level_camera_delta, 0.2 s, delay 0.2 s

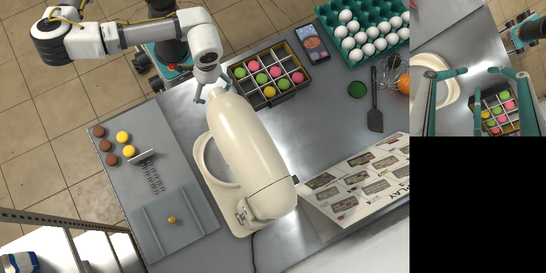R -22 1087 470, 1 100 0, 51 0 86, 57, tips 0 -35 199, 30 17 199, -30 17 200. Base. Camera 1189, -3 96 28, 100 3 0

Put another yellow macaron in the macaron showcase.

R391500461500497500501t500499500i499499500m500500499 B500500500
